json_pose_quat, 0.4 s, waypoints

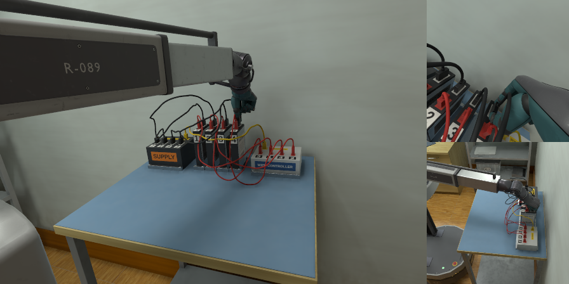R 862 -97 168, 1 11 -99, 100 -1 1, 1, tips 15 33 122, 16 65 123, 7 32 69, -8 29 63, -17 31 56. Base. Camera 3 -329 386, 88 35 -31, 34 -94 -9
{"arm": {"position": [0.862, -0.097, 0.168], "rotation": [0.033, -0.709, -0.703, -0.043], "gripper": 0.001, "thumb": [0.015, 0.033, 0.122], "index": [0.016, 0.065, 0.123], "middle": [0.007, 0.032, 0.069], "ring": [-0.008, 0.029, 0.063], "little": [-0.017, 0.031, 0.056]}, "base": [0.000, 0.000, 0.000]}

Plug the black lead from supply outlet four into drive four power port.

{"arm": {"position": [0.864, -0.097, 0.170], "rotation": [0.037, -0.709, -0.703, -0.042], "gripper": 0.000, "thumb": [0.016, 0.029, 0.122], "index": [0.016, 0.067, 0.123], "middle": [0.006, 0.035, 0.081], "ring": [-0.009, 0.030, 0.072], "little": [-0.017, 0.032, 0.068]}}
